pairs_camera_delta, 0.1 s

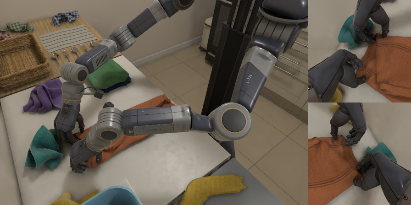R -285 122 750, 3 65 76, -35 71 -60, 26, tips 15 26 124, 21 67 125, 4 68 125, -13 68 121, -28 70 109. L -212 196 676, 7 70 72, 100 -6 -4, 26, tips 15 -26 124, 21 -67 126, 4 -68 126, -13 -68 122, -28 -70 109. Base. Camera 1415, 0 -70 -71

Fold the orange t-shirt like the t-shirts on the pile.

R: position x=+0 y=+1 z=+1 rotation rx=+0.0 ry=+0.4 rz=+0.3 grip=-6 thumb thumb_x=+0 thumb_y=+5 thumb_z=+0 index index_x=+0 index_y=-4 index_z=+0 middle middle_x=+0 middle_y=-5 middle_z=+0 ring ring_x=+0 ring_y=-4 ring_z=+0 little little_x=+0 little_y=-5 little_z=+0 | L: position x=+0 y=+1 z=+1 rotation rx=+0.0 ry=+0.2 rz=-0.1 grip=-6 thumb thumb_x=+0 thumb_y=-5 thumb_z=+0 index index_x=+0 index_y=+5 index_z=+0 middle middle_x=+0 middle_y=+6 middle_z=+0 ring ring_x=+0 ring_y=+6 ring_z=+0 little little_x=+0 little_y=+5 little_z=+0 | base forward=+0 left=+0 turn_left=+0.0
